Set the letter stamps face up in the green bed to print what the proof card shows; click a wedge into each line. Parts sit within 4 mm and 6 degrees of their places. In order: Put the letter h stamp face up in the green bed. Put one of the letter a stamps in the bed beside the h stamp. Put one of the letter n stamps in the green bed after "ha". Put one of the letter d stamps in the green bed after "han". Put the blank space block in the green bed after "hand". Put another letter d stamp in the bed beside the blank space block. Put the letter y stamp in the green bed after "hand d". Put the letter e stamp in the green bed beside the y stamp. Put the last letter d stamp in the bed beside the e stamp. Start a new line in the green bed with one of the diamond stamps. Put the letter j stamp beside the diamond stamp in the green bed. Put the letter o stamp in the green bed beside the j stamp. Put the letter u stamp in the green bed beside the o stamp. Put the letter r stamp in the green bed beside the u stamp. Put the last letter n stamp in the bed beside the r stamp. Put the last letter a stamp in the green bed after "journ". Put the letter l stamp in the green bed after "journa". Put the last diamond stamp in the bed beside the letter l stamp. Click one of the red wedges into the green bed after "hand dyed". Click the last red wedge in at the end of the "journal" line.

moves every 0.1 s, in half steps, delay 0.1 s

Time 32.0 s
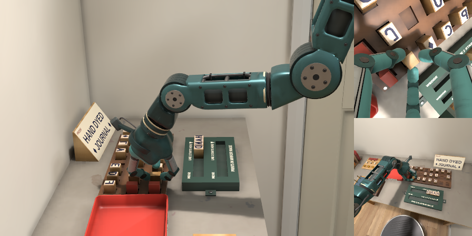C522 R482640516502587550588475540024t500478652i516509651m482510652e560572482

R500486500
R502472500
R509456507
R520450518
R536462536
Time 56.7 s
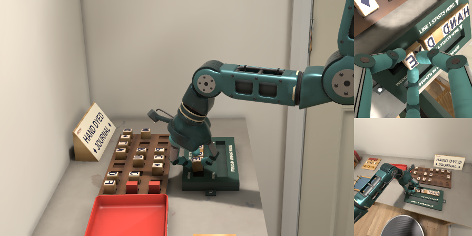C522 R506637526510585552586466539021t500479652i513507650m482510652e577575480

R504508502m505495497
R501506508502500504500m505495497
R501504512t500504499m504496498
R501502510500500500500t500501500m501499500
R501500508t500499500m499500500
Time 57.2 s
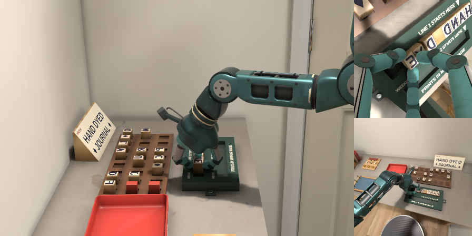C522 R507639527501585553589475538021t500479652i513507650m482510652e582575478

Rt500499500i501501500m499501500
Rt500498499i502501500m499501499
Rt500498499i503502500m498501499
R500496500t500497500i503502500m498501500
R500484500t500499500i504502500
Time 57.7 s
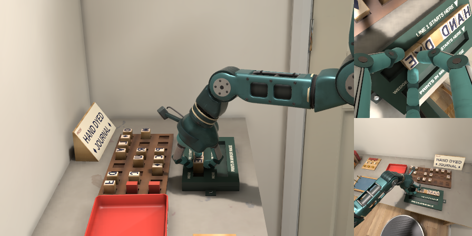C522 R507639529501585552589475538026t500476652i514508650m480512652e582575479

R498472500i505503502
R490470497i505503502m499501500
R479474494t500499500i504502502
R457482491i503502501
R435488487498500500500i502501501
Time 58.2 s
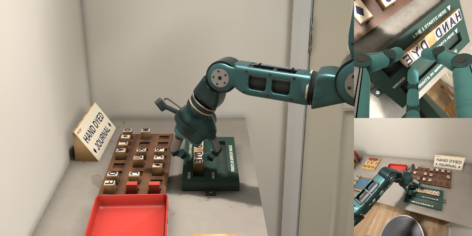C522 R505633528501585552589475538033t500475652i520512651m478513652e581575479

R419494483
R410498480
R408500477498500500500
R408500477498498500500
R406500477498498500500
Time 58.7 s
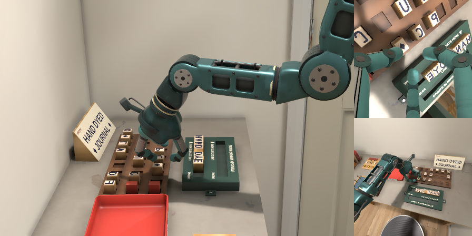C522 R485631523502586552589475538035t500474652i522513652m478513652e563572483

R408500479
R416502480498500500500
R428508482
R449516488
R469520492
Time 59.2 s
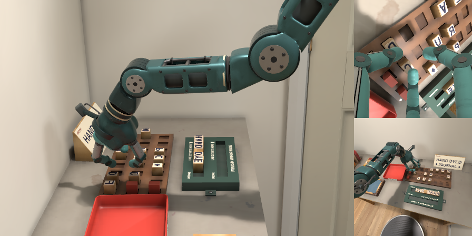C522 R462632518503586551588474539035t500474652i522513652m478513652e540563485

R486514496
hold
hold
hold
R498512500
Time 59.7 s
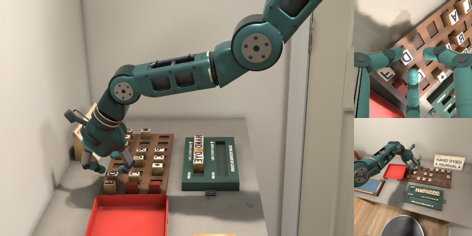C522 R458635517502586551588475539035t500474652i522513652m478513652e534559485

R496522502
R496522502
R498516500t500502500i498499500m502499500
R500512500t500507500i493496500m507496500
Rt500511500i491495500m510494500
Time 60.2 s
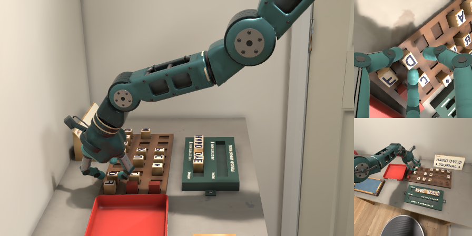C522 R457639517502586550588475539034t500474652i522513652m478513652e530556486

R500502500t500501500i498499499m502499499
Rt500502498i496498497m505497497
R500502500t500503497i497498497m506496495
R500498500t500506498i495497498m508496497
R500486500m506496498
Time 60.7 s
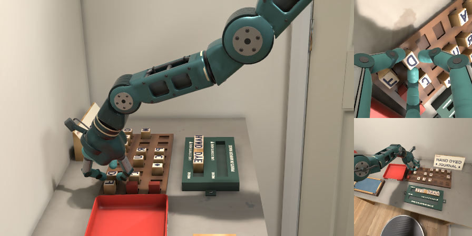C522 R457640517502586550588475539023t500478652i514508650m482510652e530556486

R502472500t500506498
R510458501
R524452501498500500500
R546464503
R564482505
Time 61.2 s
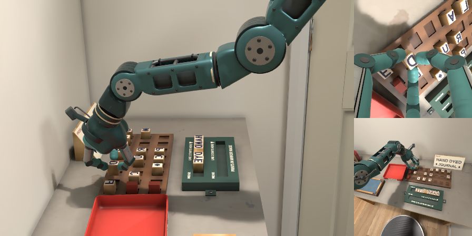C522 R459632517502587550588475540020t500479652i511506649m482510652e537561485

R580494507
R588498506
R594500507
R594500509
R592500506
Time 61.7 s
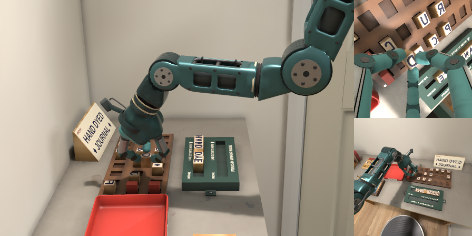C522 R480630519502587549588475540020t500479652i511506649m482510652e559571483

R592500506
R584500506
R572502506
R552508506
R532514504
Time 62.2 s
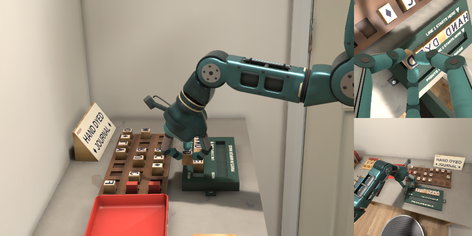C522 R502630521502587549588475540020t500479652i511506649m482510652e580575479

R514518502
R504518500
R500512500
hold
hold
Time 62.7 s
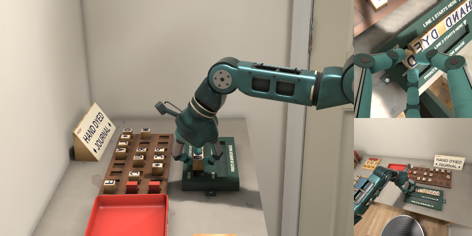C522 R507633521502587550588475540020t500479652i511506649m482510652e583575478

hold
R500498500
Re500508500
Re502518500
Re502528500
Re500534500
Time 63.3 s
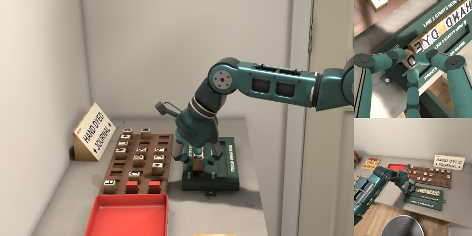C522 R507633521502587550588475540020t500479652i511506649m482510652e584577478

R500498500e498538500
Re498538502
Re496536502
R500500500e496532502
Re496526502
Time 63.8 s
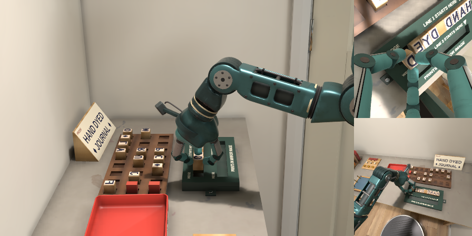C522 R507633521502587550588475540020t500479652i511506649m482510652e583586478

R500502500
hold
hold
R496508504504498482500
R491514509506498468500
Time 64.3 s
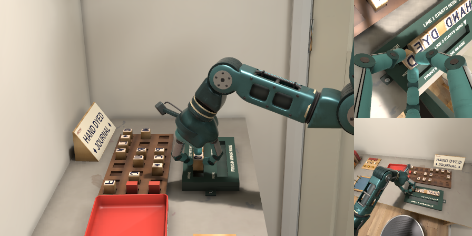C522 R507633521502587550588475540020t500479652i511506649m482510652e583589478

R489514509505498472500
R494512503502500484500
R498508502500500498500
R500504500499500512500
R506506501499500524500
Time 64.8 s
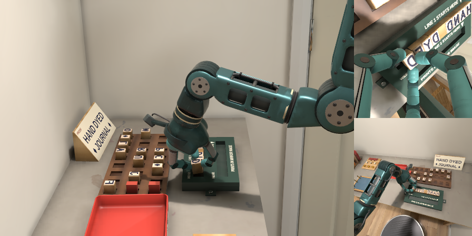C522 R505636523517583553582459540020t500479652i511506649m482510652e574589481

R510508501501500528500t500504499m505497498
R507510505501500522500t500501499m502499499
R505510509t500499500m499500500
R501508506502500504500t500499500i501501500m499501500
Rt500498500i502501500m498501500
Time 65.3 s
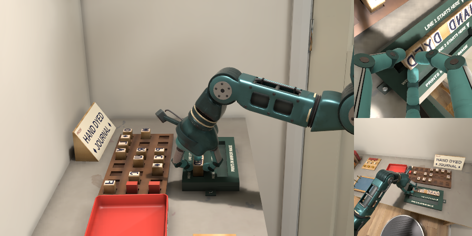C522 R507638523502585553588474539021t500478652i511506649m481511652e583589478

Rt500498500i503502500m498501500
R502496500t500497500m498501500
R502484500t500499500i502501500
R500472502i506503502
R491470509i507504502
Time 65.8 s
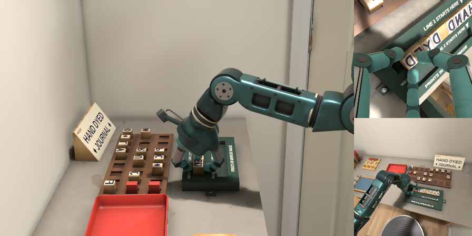C522 R507638524501585553588474539027t500475652i514508649m479512653e584589478

R482474518t500499501i507504503
R466482532t500499500
R450488547498498502500
R437494561
R430498570500500502500i501501500
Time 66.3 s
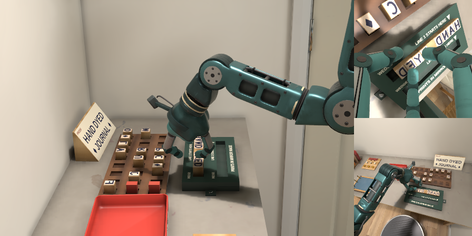C522 R500632530500585552588475540034t500474652i521512652m478513653e576589481

R425500572500500504500
R425500572
R427498572500498504500
R427498572500498504500
R427498572
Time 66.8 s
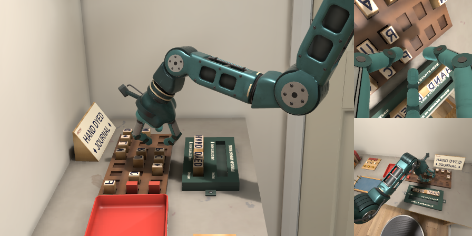C522 R481632549498586552589477540035t500474652i522513652m478513653e555583494

R428498570500500504500
R432504563498500504500
R444508554498498504500
R459514540
R477520526e467462528
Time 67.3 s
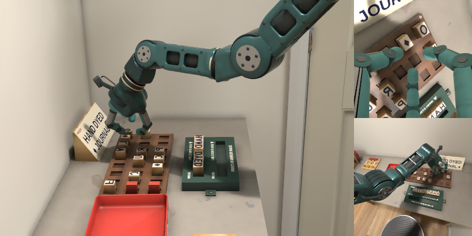C522 R463632566496586551589480541035t500474652i522513652m478513653e536568509

R489514511
hold
R500500498
hold
hold
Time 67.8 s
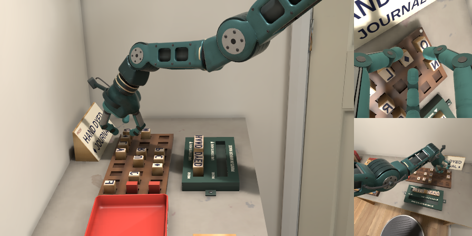C522 R460635570495586551589480542035t500474652i522513652m478513653e531563513

hold
R498512500
R498522500500502500500
R498522500
R498516500t500502500i498499500m503498500
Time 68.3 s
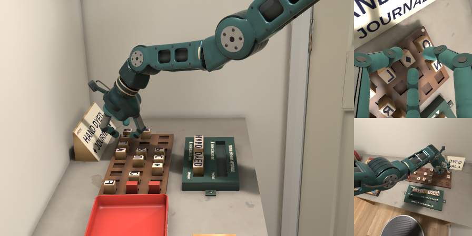C522 R460637569496586551589480541035t500474652i522513652m478513653e530561513

R500512500t500508500i493496500m508496500
R500506500t500507500i495497500m505497500
R500504500t500503499i495497498m505497498
Rt500503498i495497497m507496496
hold
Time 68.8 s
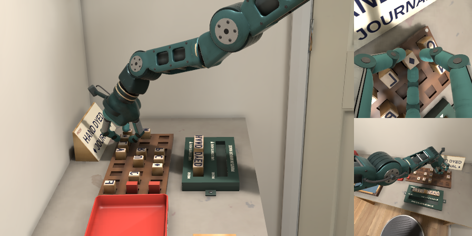C522 R459640570496586551589481541025t500478653i517510652m482511653e527558515

R500498500t500507498i495497499m508495497
R500486500
R502472500
R510458497
R525452497
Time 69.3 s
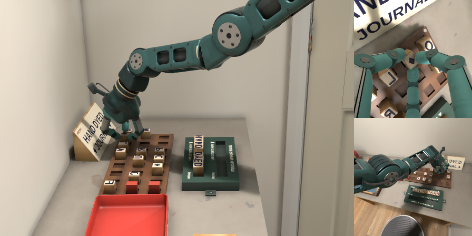C522 R459637570496586550589481541020t500479652i511506650m482510653e530561514

R547464495
R567480492
R586494490
R594498489
R598500489
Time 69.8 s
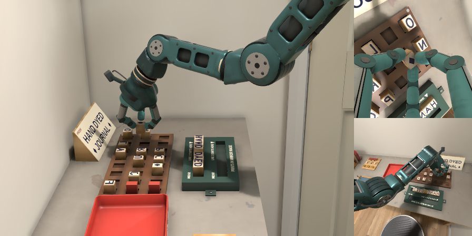C522 R473630568495586550589481541020t500479653i511506650m482510653e545575507

R600498489
R600498489
R598500489
R598502489
R596500489
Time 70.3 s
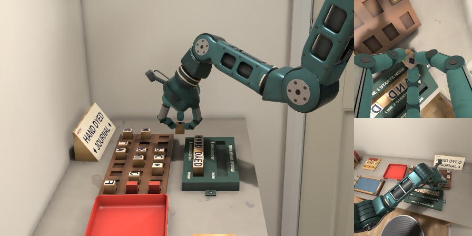C522 R497629565495586550589481541020t500479653i511506650m482510653e564586497

R588500488
R576502491
R555508494
R535514496
R516518500
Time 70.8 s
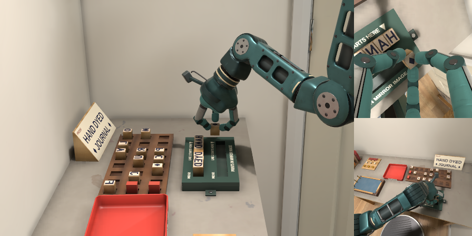C522 R520630562495586550589481541020t500479653i511506650m482510653e577589487

R506518501
R500510500
hold
R500500500
hold
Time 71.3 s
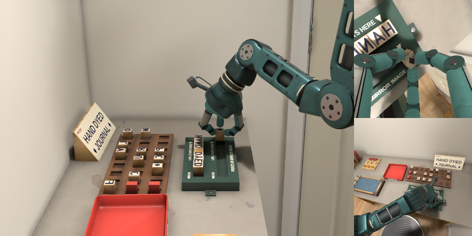C522 R523633562496586550589481541020t500479653i511506650m482510653e578589486

R500502500500500498500
R496506500500498482500
R492510499500496468500
R490512501499496472500
R494510501498498484500
R498506500498500500500
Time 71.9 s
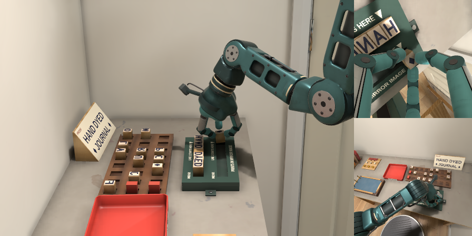C522 R522635562509586551584466543020t500479653i511506650m482510653e573589490

R500504500501500510500
R506506499501500522500
R510508501501500528500t500505498m506496497
R510510503501500522500t500502499m502499499
R506510505501500512500t500499500m499500500
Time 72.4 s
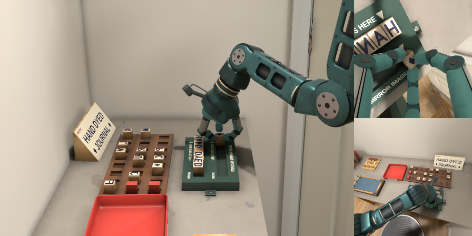C522 R522637562499586550587476543020t500479653i511506650m482510653e577589487

R502508504t500499500i501501500m499501500
Rt500498500i502501500m499501500
Rt500497500i503502500m498501500
R500496500t500496500i504503501m497502500
R500484500i505503501
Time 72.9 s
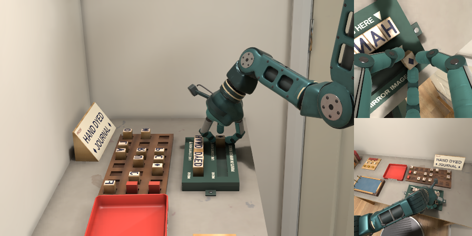C522 R523639563495586550588481543024t500476653i512507650m480512653e578589486

R498472498t500499500i507504502
R491470491t500501500i506504502
R480476482498500500500i505503501m500500499
R461484467496500498500i503502501
R443488453496502498500
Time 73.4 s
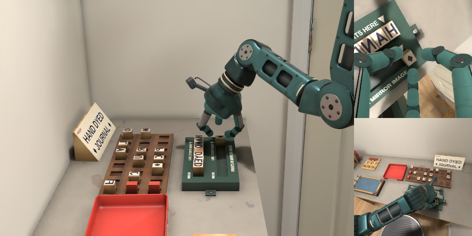C522 R521633561495586550588481543033t500474653i520512652m478513653e578589486

R428494439494502497500
R421498431492500499500
R418500428492500499500
R416500428492502497500
R416500428492502497500
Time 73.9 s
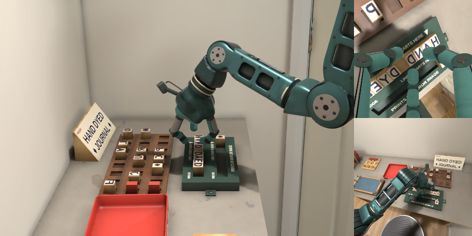C522 R505631547497589546588481543034t500474653i522512652m478513652e572589487

R416500428492500499500
R418500428490500499500
R419500430492500499500
R425502437492500499500
R436508444494500497500
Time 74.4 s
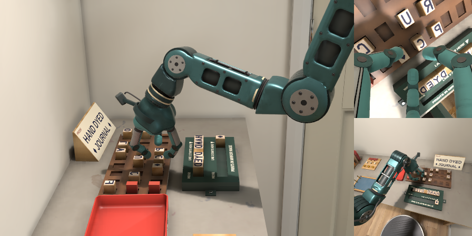C522 R481632526500592540588481543034t500474653i522512652m478513652e558585488

R454516461494502499500
R471520475
R487514488
R496506496500498500500
R500500500
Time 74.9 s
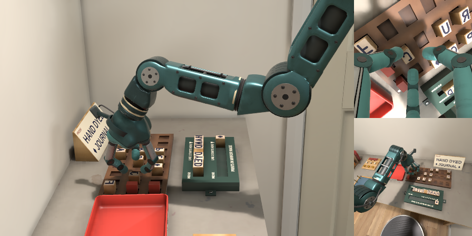C522 R470635517501593536589482543034t500474653i522512652m478513652e549582487

hold
hold
R500502500
Re502484500
Re502472500
Re500468500
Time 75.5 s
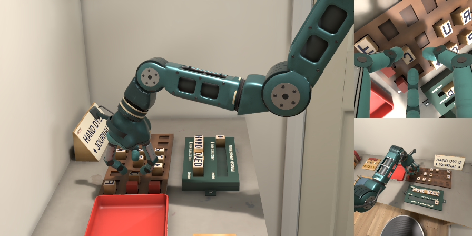C522 R470636517501593536588482543034t500474653i522512652m478513652e549581487

Re500472500
R500498500e500478500
Re500488500
hold
hold
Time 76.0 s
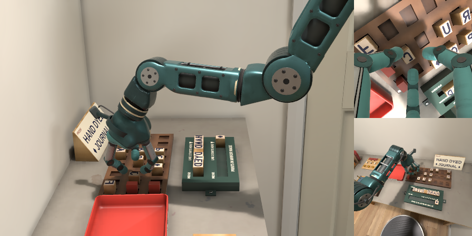C522 R470635517501593536588482543034t500474653i522512652m478513652e549575487

R498510502500502500500
R496520502
R496520502498502500500
R498516500t500503500i498499500m502499500
R500512500t500509500i493496500m507496500
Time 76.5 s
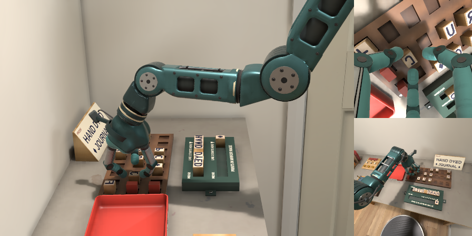C522 R470638517502593536589482543034t500474653i522512652m478513652e548574487

R502508500t500505500i497498500m503498500
Rt500505498i494496498m506497498
Rt500504497i494497497m507496496
Rt500507497i493496497m509495496
R500498500
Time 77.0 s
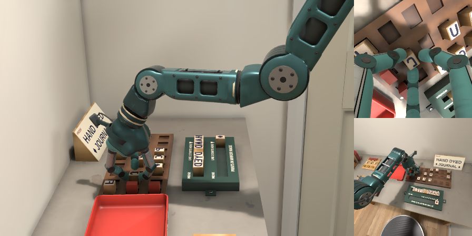C522 R470640517502594535589482542023t500479652i515509651m481511652e548574487

R500486500m507496498
R502472500502498504500t500506498
R508454503508488519500
R517446508512474534500
R530456516517456530500
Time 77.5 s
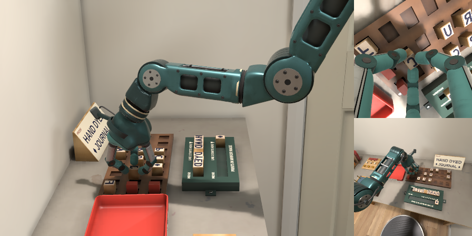C522 R470635517496593537588486545020t500480652i511506650m481511653e552576486

R540474523518442518500
R545488529522430504500
R546496535527424495500
R548498538532422488500
R550498536532424484500m508495496
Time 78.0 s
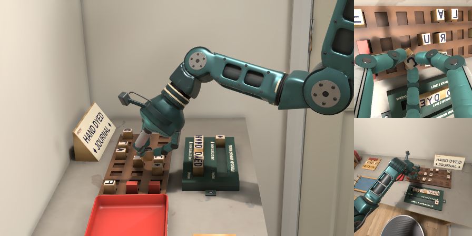C522 R479628524462584540555485582020t500480652i511506650m481511653e569581485

R550498536534426482500
R550498536537426478500
R550498536537428474500
R548498538537428474500
R548500538539428472500
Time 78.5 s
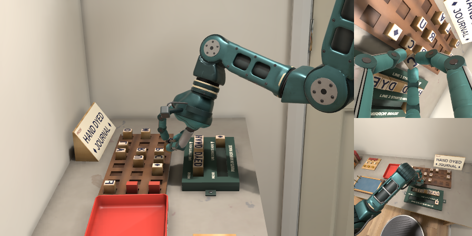C522 R492627533450580535489454588019t500480653i511506650m481511652e571581488

R548500538539430472500
R550498538538430470500
R550498538538428470500
R548498538538428470500
R548500536534428470500
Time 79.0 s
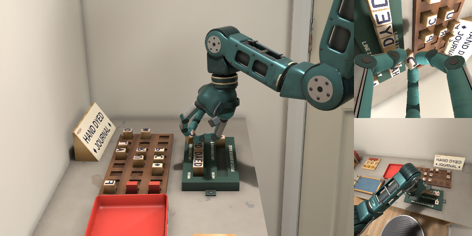C522 R505627542449581528431442543019t500480653i511506650m481511652e571581490

R548500536526424465500
R546502537514422461500m507494497
R540504537493422457500m507494497
R532506534475430453500m507494497
R519510524465450458500m507494496
